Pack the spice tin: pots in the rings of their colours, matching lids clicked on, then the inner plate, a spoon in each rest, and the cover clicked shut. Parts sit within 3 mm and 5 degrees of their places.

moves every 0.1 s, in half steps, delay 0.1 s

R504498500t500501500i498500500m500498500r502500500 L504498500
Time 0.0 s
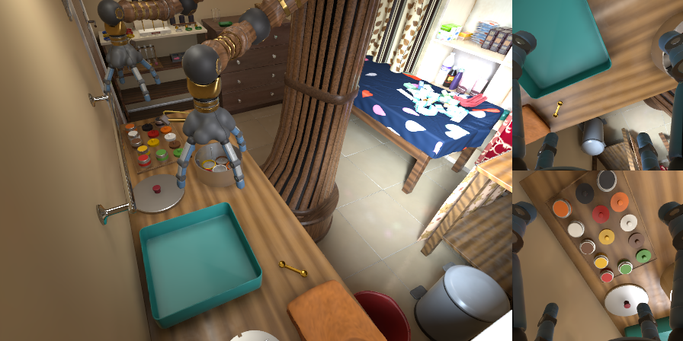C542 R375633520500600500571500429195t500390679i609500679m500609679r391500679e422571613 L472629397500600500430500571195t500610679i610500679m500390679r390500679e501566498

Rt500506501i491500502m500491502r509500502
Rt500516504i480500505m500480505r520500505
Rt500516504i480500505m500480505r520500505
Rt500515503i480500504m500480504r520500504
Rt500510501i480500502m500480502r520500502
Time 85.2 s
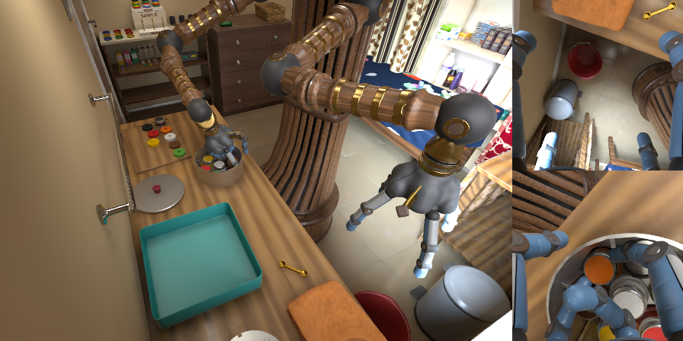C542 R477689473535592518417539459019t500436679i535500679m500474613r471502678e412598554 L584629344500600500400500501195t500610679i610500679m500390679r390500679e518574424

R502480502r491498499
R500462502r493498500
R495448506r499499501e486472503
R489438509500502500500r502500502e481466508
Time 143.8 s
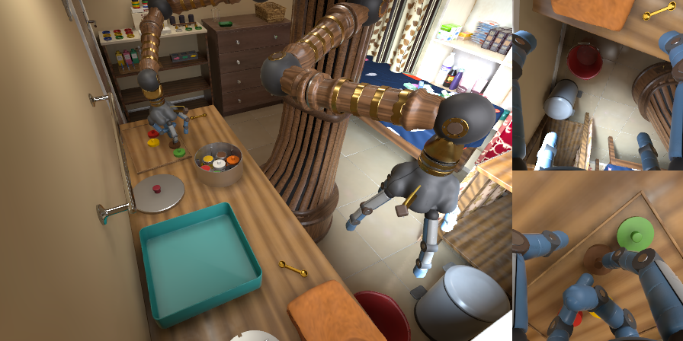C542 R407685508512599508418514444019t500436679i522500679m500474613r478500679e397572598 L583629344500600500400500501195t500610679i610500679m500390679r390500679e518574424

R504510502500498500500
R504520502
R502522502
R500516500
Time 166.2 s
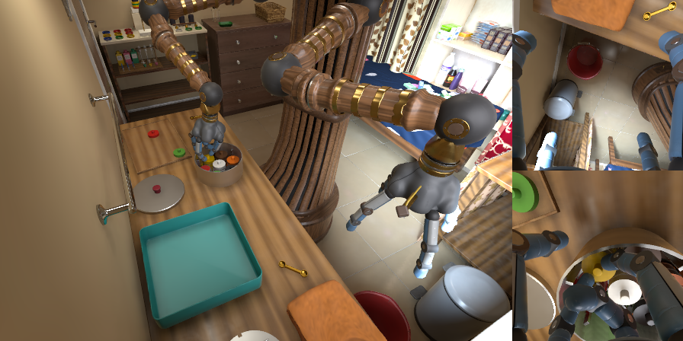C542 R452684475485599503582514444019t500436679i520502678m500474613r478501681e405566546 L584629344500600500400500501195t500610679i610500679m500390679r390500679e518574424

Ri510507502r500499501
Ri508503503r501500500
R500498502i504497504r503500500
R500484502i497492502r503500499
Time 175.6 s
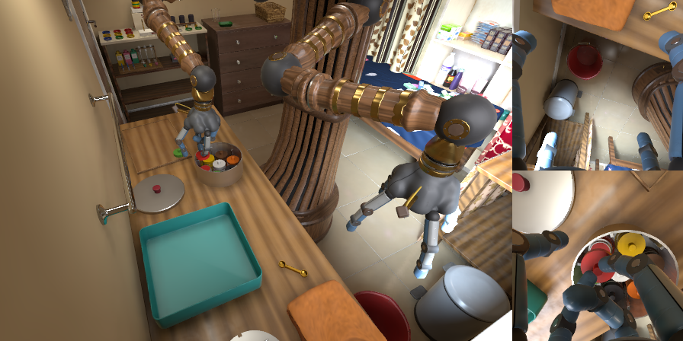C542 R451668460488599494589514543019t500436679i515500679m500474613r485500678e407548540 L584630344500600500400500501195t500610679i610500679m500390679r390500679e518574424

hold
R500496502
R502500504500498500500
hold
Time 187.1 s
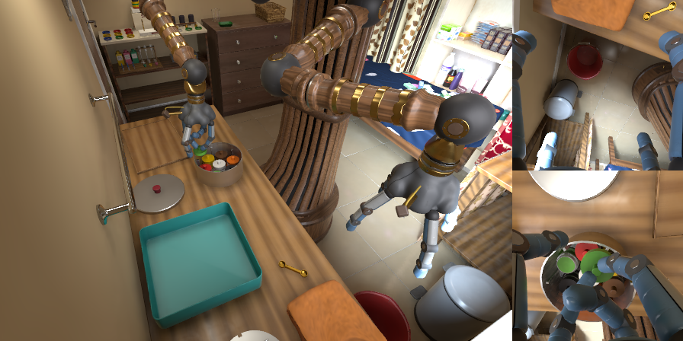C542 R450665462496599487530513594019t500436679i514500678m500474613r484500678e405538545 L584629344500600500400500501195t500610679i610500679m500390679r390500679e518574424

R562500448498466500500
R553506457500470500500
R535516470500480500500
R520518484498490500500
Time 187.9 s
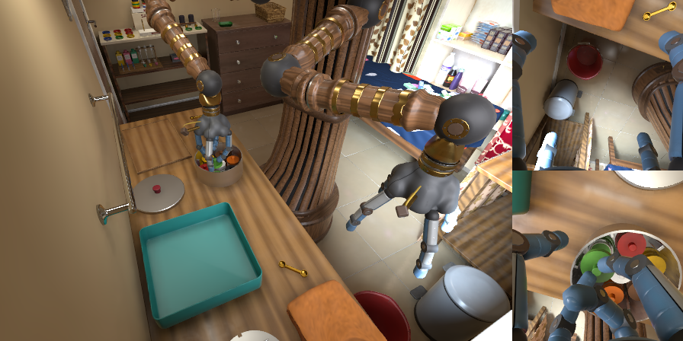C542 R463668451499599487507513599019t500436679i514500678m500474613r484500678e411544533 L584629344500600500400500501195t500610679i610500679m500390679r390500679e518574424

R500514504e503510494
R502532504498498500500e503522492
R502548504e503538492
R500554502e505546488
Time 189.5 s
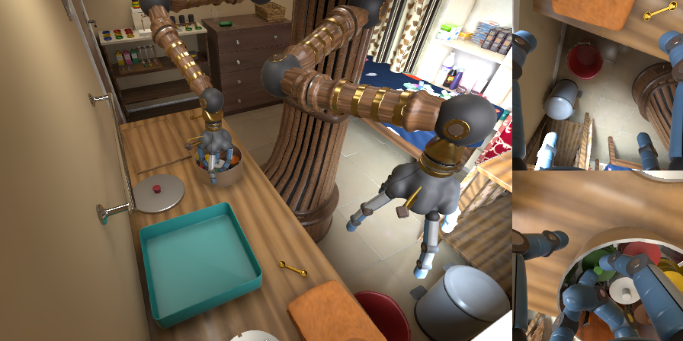C542 R463684451499599486506514599019t500436679i518500681m500474613r488500680e413555530 L584630344500600500400500501195t500610679i610500679m500390679r390500679e518575424

Ri494500496r492500501
Ri493499495r492499501
Ri493499495r492498501
Ri495499497r494499500
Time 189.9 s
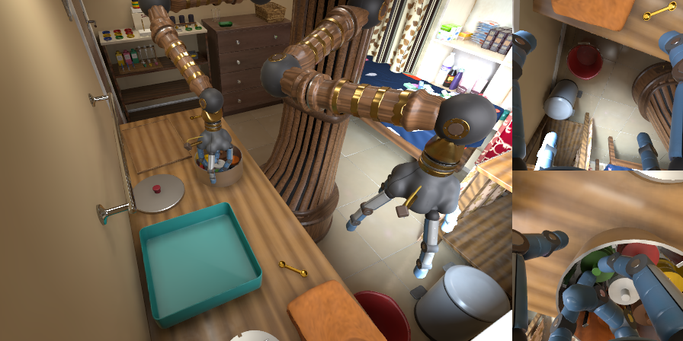C542 R463684451499599486506514599019t500436679i513500677m500474613r482500679e413555530 L584629344500600500400500501195t500610679i610500679m500390679r390500679e518575424

Ri508499500r492499500
Rr491499500
Ri508500500r494500501
Ri508501501r502501501
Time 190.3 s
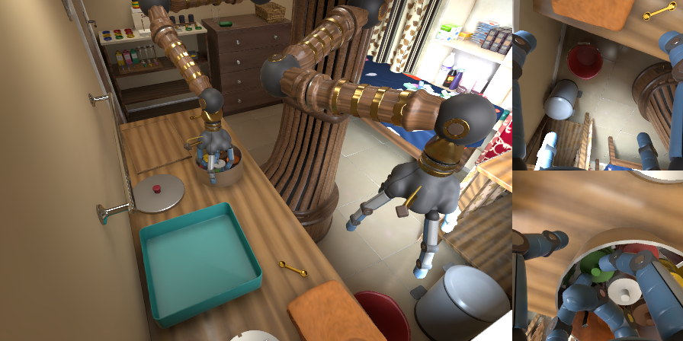C542 R463684451499599486506514599019t500436679i520499677m500474613r474499679e413555530 L584629344500600500400500501195t500610679i610500679m500390679r390500679e518575424

Ri505501500r507501500
Ri503501501r508502500
Rr508503499
Rr508503499
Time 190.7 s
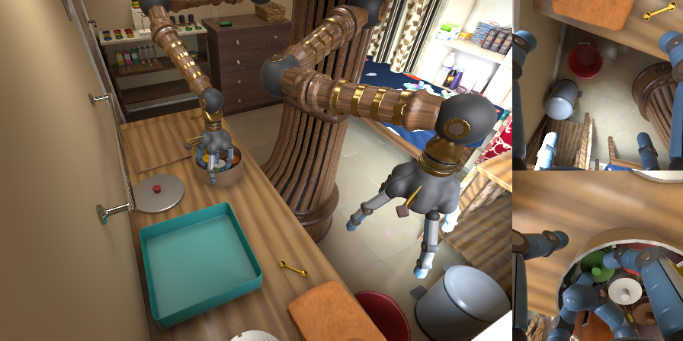C542 R463684451499599486506514599019t500436679i524500678m500474613r482500680e413555530 L584629344500600500400500501195t500610679i610500679m500390679r390500679e518575424

hold
Rr502500499
Rr498499499
Rr492498500
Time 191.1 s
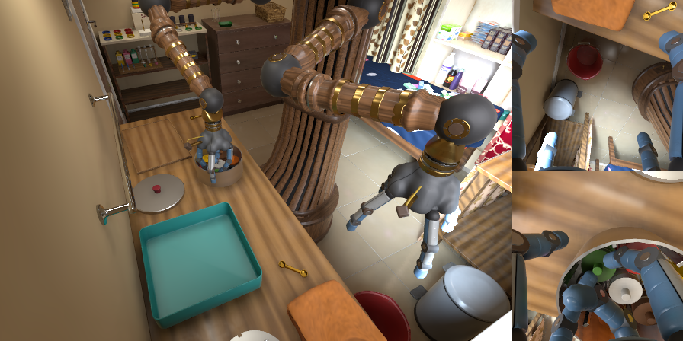C542 R463684451499599486506514599019t500436679i524500678m500474613r485501679e413555530 L584629344500600500400500501195t500610679i610500679m500390679r390500679e518575424

Rr492497500
R502496502r492498501
R502484502r496499501
R500468502i499500500r500501500
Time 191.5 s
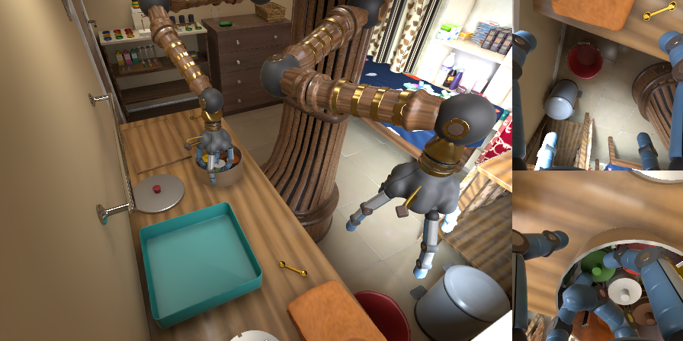C542 R463683451499599486506514599019t500436679i524500678m500474613r476499679e412554530 L584629344500600500400500501195t500610679i610500679m500390679r390500679e518575424

R500448502r502501500e498466504 Le502502500
R500434502i499500501e497452506
R500430502i499500501
R500434504
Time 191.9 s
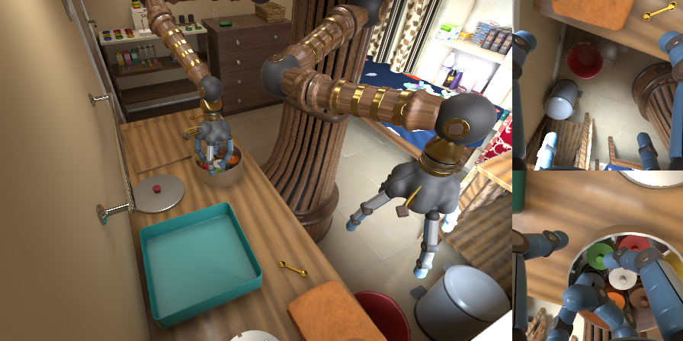C542 R463670451499599486506514599019t500436679i523500679m500474613r478499679e412544532 L584630344500600500400500501195t500610679i610500679m500390679r390500679e518575424

R500446502
R502466504
R500482502
hold
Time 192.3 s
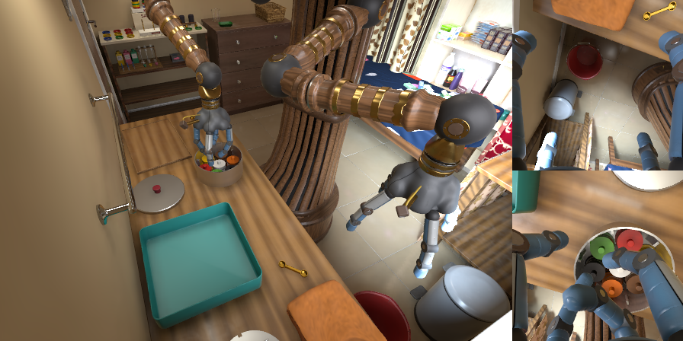C542 R463662451499599486506514599019t500436679i523500679m500474613r478499679e411539534 L584629344500600500400500501195t500610679i610500679m500390679r390500679e518575424

hold
hold
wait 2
L504498504
L506498505500498500500 B500501499
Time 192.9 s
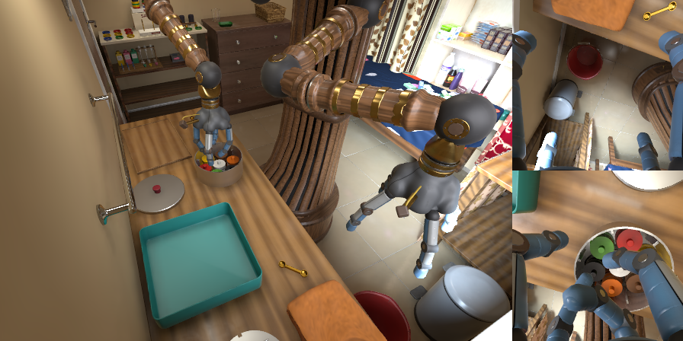C542 R463662451499599486506514599019t500436679i523500679m500474613r478499679e411539534 L584629344500600500400500501195t500610679i610500679m500390679r390500679e518575424

L506498505 B500501497
L508496505 B499501496
L511496507500498500500 B499502496
L513496507 B499502495
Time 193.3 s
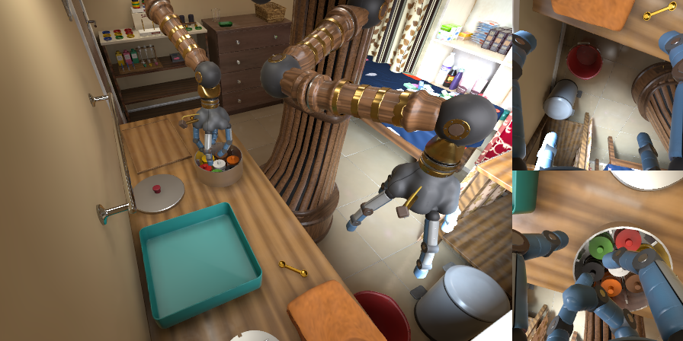C542 R462662452499599486507514599019t500436679i523500679m500474613r478499679e411539536 L584629344500600500400500500195t500610679i610500679m500390679r390500679e518575423

L515498508500498500500 B500502493
L517498508498496500500 B499503492
L519498508498496500500 B499503491
L523498508500496500500 B499503491
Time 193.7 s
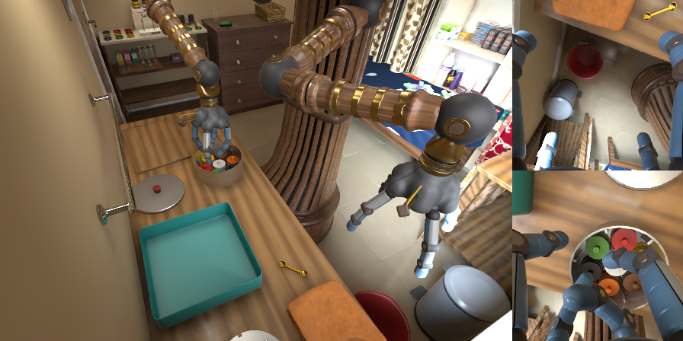C542 R461662454498599486510514599019t500436679i523500679m500474613r478499679e412539539 L584630344500600500400500501195t500610679i610500679m500390679r390500679e517575423

L525496511500496500500 B499504490
L525496511500496500500 B499505488
L529498511500494500500 B499505487
L531498511500494500500 B498505487
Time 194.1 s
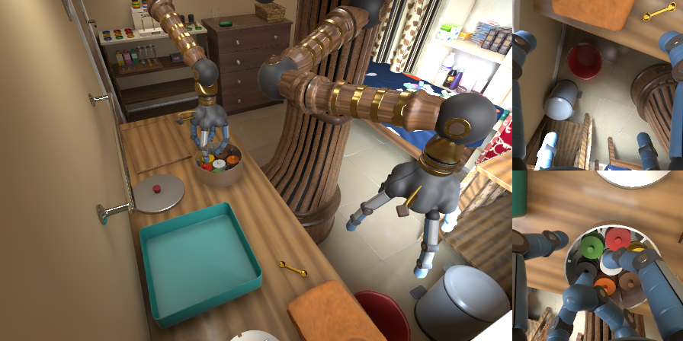C542 R459662456498599486513514598019t500436679i523500679m500474613r478499679e413539543 L584629344500600500400500500195t500610679i610500679m500390679r390500679e516576421

L531498513500496500500e509496491 B498505486
L535496514500494500500 B498505485
L537496514500494500500 B498506485
L539498514500494500500 B498506484
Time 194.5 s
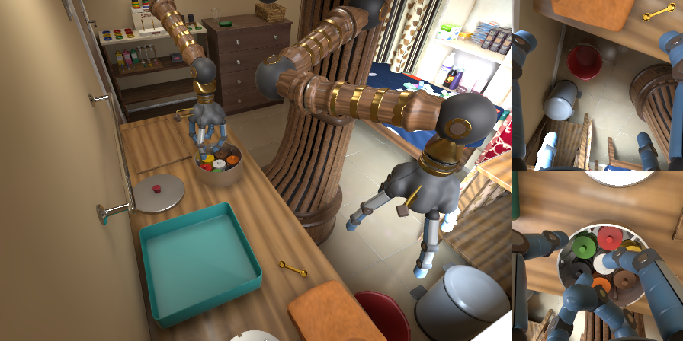C542 R456662460497599486517514597019t500436679i523500679m500474613r478499679e414539549 L584629344500600500400500501195t500610679i610500679m500390679r390500679e515575420

L539498512500492500500 B498506483
L541498514500492498500 B498507482
L542496517500494498500 B498507481
L544496517500494500500 B498507480
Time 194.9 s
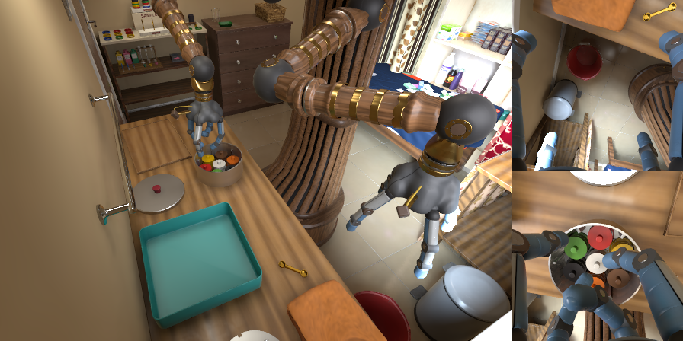C542 R454662465497599487523514596019t500436679i523500679m500474613r478499679e416539555 L583629344500600500400500501195t500610679i610500679m500390679r390500679e513576419

L546498517500492500500 B498508480
L548498517500490500500e516498484 B498508480
L548498517500492500500e516496484 B498508479
L550498517500492500500 B498508478
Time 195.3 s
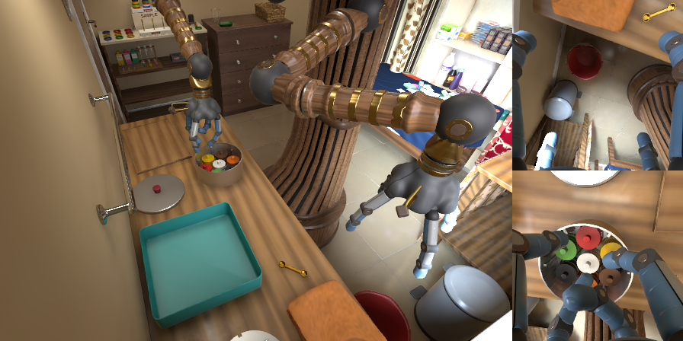C542 R451662470496599487529514595019t500436679i523500679m500474613r478499679e419539563 L583629344500600500400500501195t500610679i610500679m500390679r390500679e511576416

L550498517500490500500 B497508478
L552498520500490500500 B497508478
L552496520500492500500 B498509477
L554498518500492498500 B498509476
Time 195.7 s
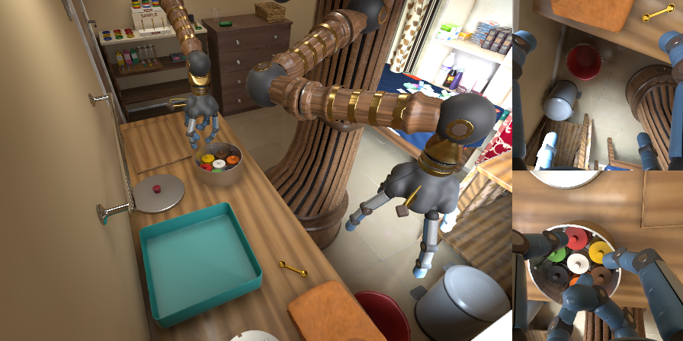C542 R448662476495599487535514592019t500436679i523500679m500474613r478499679e423539571 L583629344499600500400499501195t500610679i610500679m500390679r390500679e509577414

L554498518500490498500e518500482 B497509476
L554498520500490500500 B497509476
L556496520500490500500 B497509476
R502498502 L558498518500490500500 B497509476
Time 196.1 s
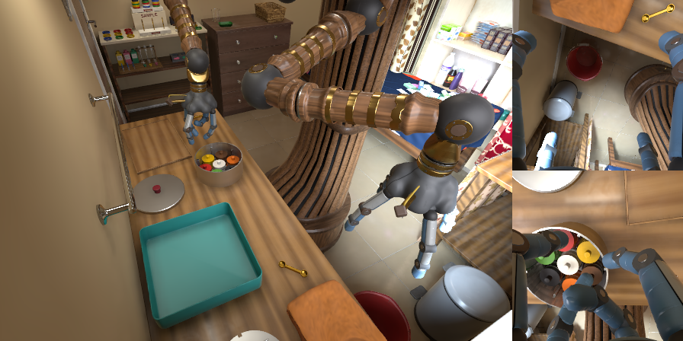C542 R446662483494599488542514590019t500436679i523500679m500474613r478499679e428539580 L583629344500600500400500501195t500610679i610500679m500390679r390500679e506577411

L556498518500490500500 B497509476
L556498520500490500500 B498509475
L556498520500492498500 B498509475
L558498518500490498500e522502478 B497510475
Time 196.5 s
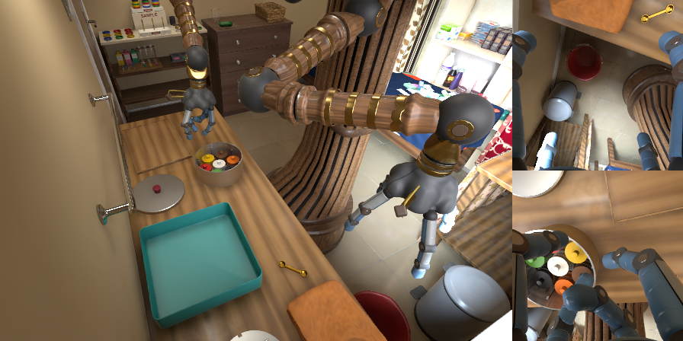C542 R444662490493599488549514586019t500436679i523500679m500474613r478499679e433539588 L582629344500600500400500501195t500610679i610500679m500390679r390500679e503578408

L558498518500490500500e523498476 B497510475
L560496520500490500500e523498476 B497509475
L558498520500490500500 B497509476
L556498520500490500500 B497509476
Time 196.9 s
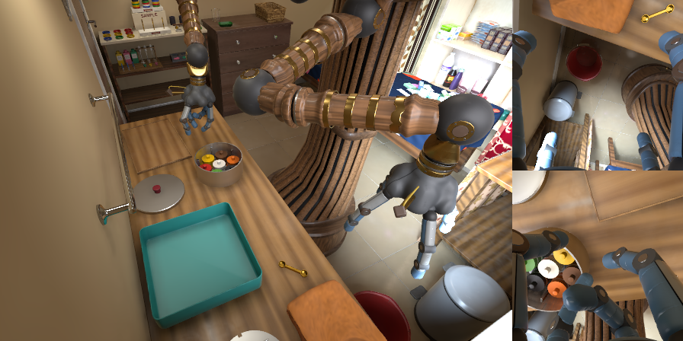C542 R442662497492599489555514582019t500436679i523500679m500474613r478499679e439539595 L582629344500600500400500501195t500610679i610500679m500390679r390500679e501578405

L556498518500490498500 B498509475
L554498518500492498500 B498509475
L554498518500492500500 B497509476
L556498518500490500500 B497509477
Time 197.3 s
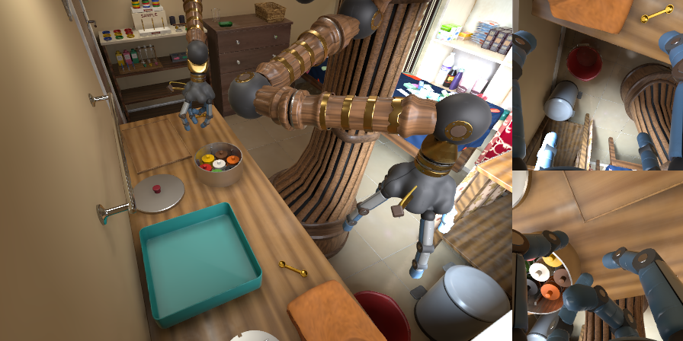C542 R441662505491599489561514578019t500436679i523500679m500474613r478499679e446539603 L581629344500600500400500502195t500610679i610500679m500390679r390500679e498579402

L558498518500490500500e523498476 B497509477
L554498518500490500500e520496478 B498509477
L550498517500492500500e522502478 B498508477
L550498517500492498500e522502478 B498508478
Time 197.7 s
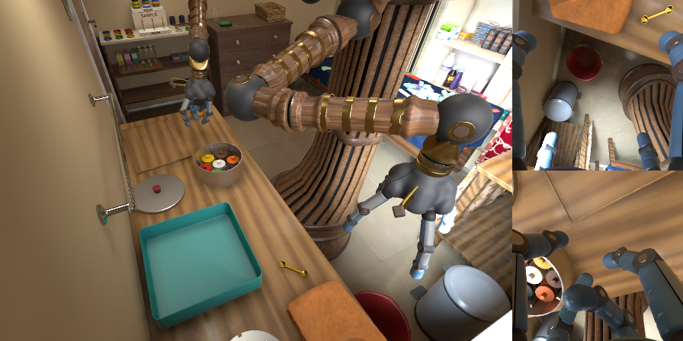C542 R441662511490599490567514573019t500436679i523500679m500474613r478499679e452539609 L581629344499600500400499502195t500610679i610500679m500390679r390500679e496578398

L550498517500492498500 B497508479
L551498515500492500500 B497508479
L551498515500492500500 B498507479
L547498515500492500500 B498507480
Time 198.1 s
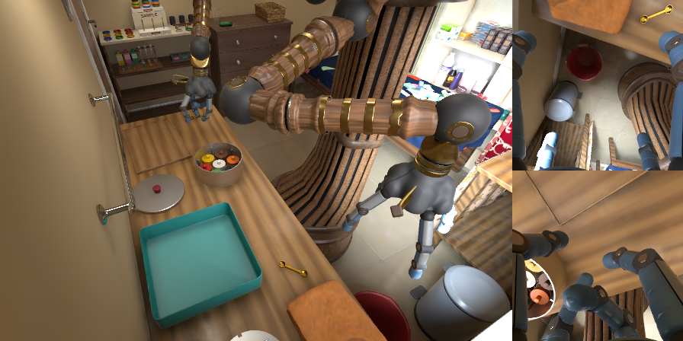C542 R441662518490599491571514569019t500436679i523500679m500474613r478499679e459539614 L581629344500600500400500502195t500610679i610500679m500390679r390500679e494578395

L545498515500492500500 B498507481
L543498515500492500500 B498507482
L543498513500492500500 B498507482
L541498512500494500500 B498507483
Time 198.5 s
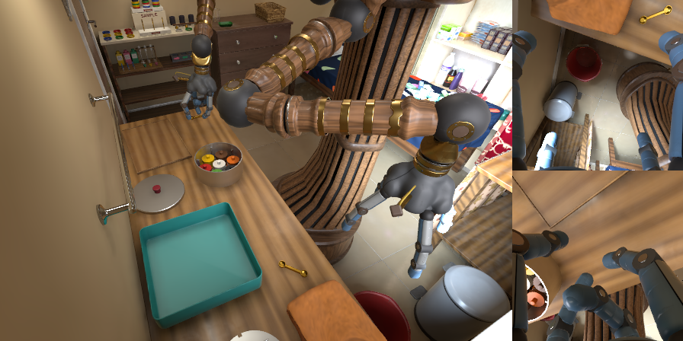C542 R442662523489599491575514565019t500436679i523500679m500474613r478499679e465540619 L581629344500600500400500502195t500610679i610500679m500390679r390500679e493579392

L539498512500494498500 B498506484
L537498512500494498500 B498506485
L535498512500494500500 B498505485
L535498512500494500500e514494485 B499505486
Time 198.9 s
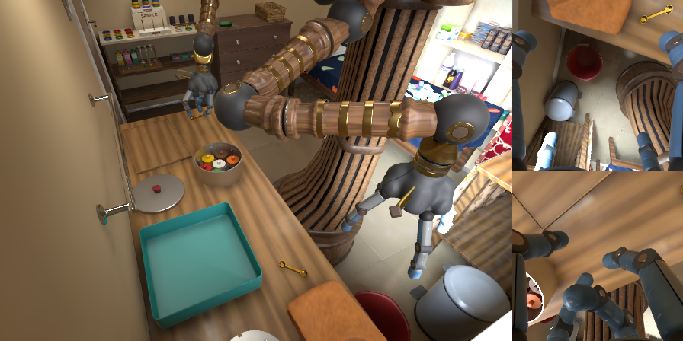C542 R442662528489599492578514561019t500436679i523500679m500474613r478499679e470540622 L581629344500600500400500502195t500610679i610500679m500390679r390500679e491580390

L533498512500494500500 B499505487
L529498509 B498505488
L527500507500496500500 B498504489
L525498507500496500500 B499504490
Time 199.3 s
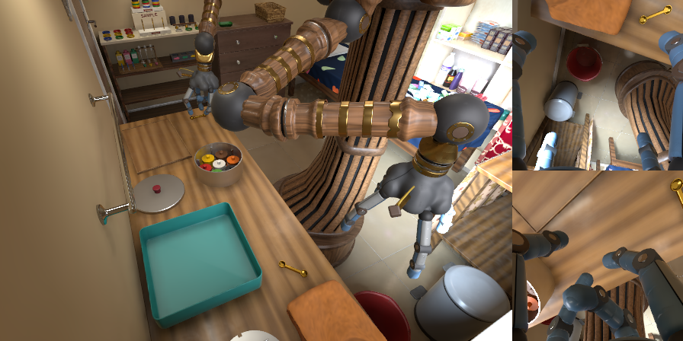C542 R443662531489599492580514558019t500436679i523500679m500474613r478499679e473540624 L581629344500600500400500502195t500610679i610500679m500390679r390500679e490579389

L523496508500496500500 B499503491
L519498508 B499503491
L517498506500498500500 B499503492
L517498506500498500500 B500503494
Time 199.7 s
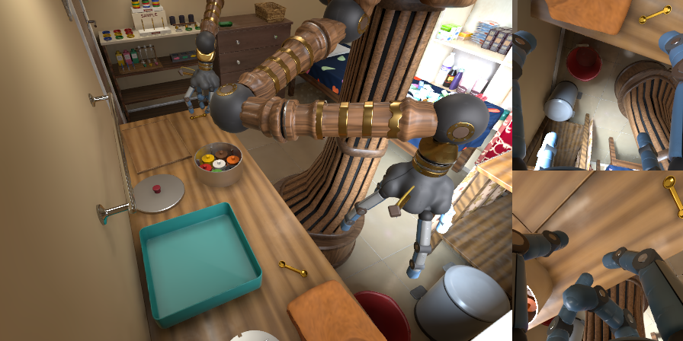C542 R443662534488599492582514556019t500436679i523500679m500474613r478499679e477540626 L580629344500600500400500503195t500610679i610500679m500390679r390500679e489579387

L516498504500498500500 B500502495
L512500503500498500500 B499501496
L510498503500498500500 B499501497
L510498505 B500501498
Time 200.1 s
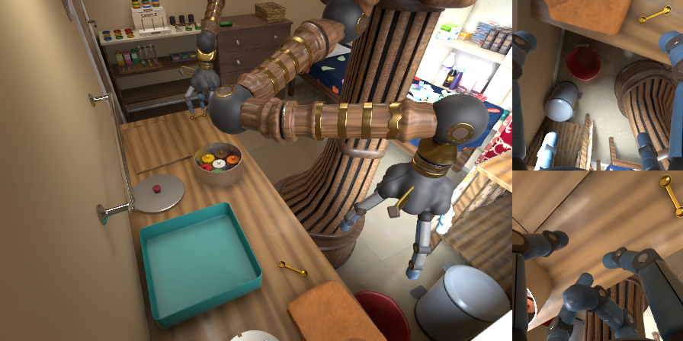C542 R444662535488599493583514555019t500436679i523500679m500474613r478499679e478540627 L580629344500600500400500502195t500610679i610500679m500390679r390500679e489579387

hold
hold
hold
hold
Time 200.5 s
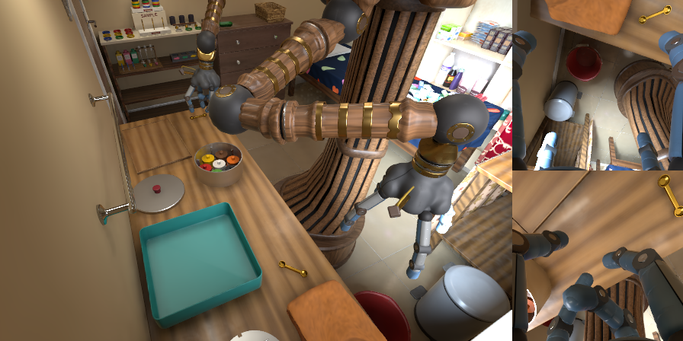C542 R444662535488599493583514554019t500436679i523500679m500474613r478499679e479540627 L580629344500600500400500502195t500610679i610500679m500390679r390500679e489579387

R508494517500502500500 L494504495500498500500t500498500i498500500m500502500r502500500e491494507
R512490535500506500500 L485510488500496500500t500492500i492500500m500508500r508500500e481480512
R520486558500510500500 L475512485500494500500t500488500i488500500m500512500r512500500e474468515
R526482575500512500500 L470516481500494500500t500489500i489500500m500511500r511500500e476478518
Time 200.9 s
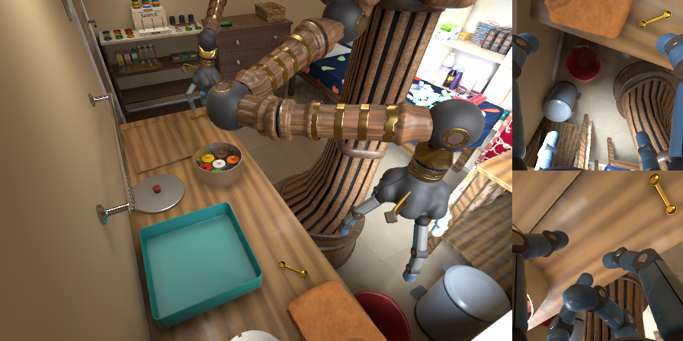C542 R446660542488599493585514551019t500436679i523500679m500474613r478499679e482537633 L577632341500600501400500499184t500602679i602500679m500398679r398500679e486575388

R533478586500516500500 L463520474498492500500t500492500i489500500m500511500r511500500
R537478590500518500500 L459524472498490500500t500495500i489500500m500511500r511500500
R538478593500518500500e551468568 L455526467500490500500t500496500i489500500m500511500r511500500
R540478593500518498500e556464564 L451528465500490500500t500494500i489500500m500511500r511500500
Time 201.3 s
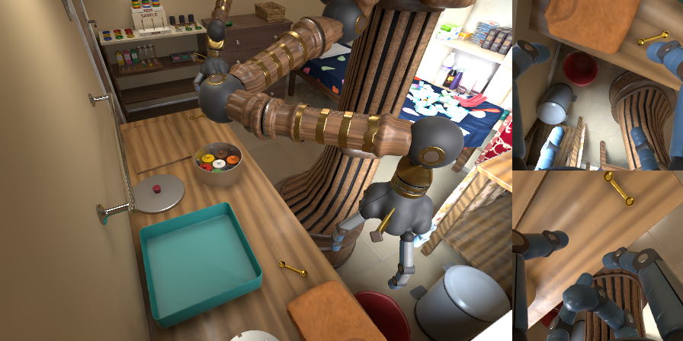C542 R453656562486599494591515540019t500436679i523500679m500474613r478499679e492530649 L567637335500600501400500492161t500593679i588500679m500412679r412500679e483575392

R541478591500518498500e558466560 L449528464498490502500t500493500i489500500m500511500r511500500
R543480589500520500500 L449528464498490502500t500492500i489500500m500511500r511500500
R545480591500520500500 L451526467498490500500t500491500i489500500m500511500r512500500
R547482589500520498500e577494570 L451528467498488500500t500491500i488500500m500512500r512500500
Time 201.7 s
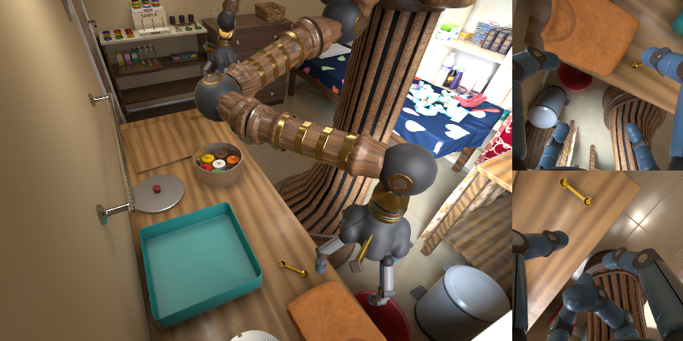C542 R462651582486599496596515526019t500436679i523500679m500474613r478499679e508523664 L556644326500600501401501484139t500583679i575500679m500425679r425500679e480577396

R547482589500522498500e583508569 L449528464498488502500t500491500i488500500m500512500r512500500
R549486590500524498500e584500561 L449528464498490502500t500491500i488500500m500512500r512500500
R549486590502524500500 L451526465498490500500t500491500i488500500m500512500r512500500
R549486588502524500500 L451528465498490500500t500489500i488500500m500512500r512500500
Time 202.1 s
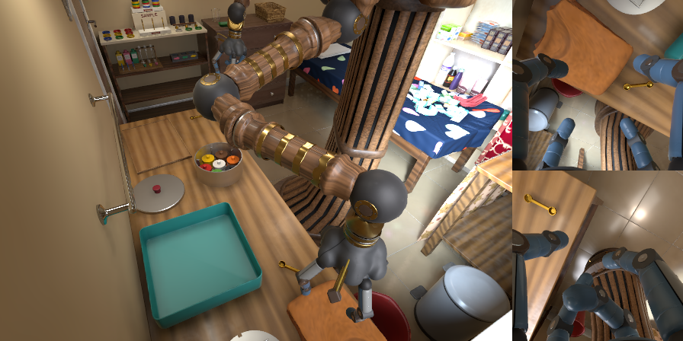C542 R473647601485599499599515508019t500436679i523500679m500474613r478499679e528522678 L544650318501600501403501475113t500572679i561500679m500439679r439500679e479578398

R549490588500524498500e599512553 L449530464498490502500t500488500i488500500m500512500r512500500
R549492588500526498500e605520551 L449528464498490502500t500488500i487500500m500513500r513500500e499518508
R545496585500526500500 L451526469498488500500t500488500i487500500m500513500r513500500
R538496576500522500500 L451528467498488500500t500487500i487500500m500513500r513500500
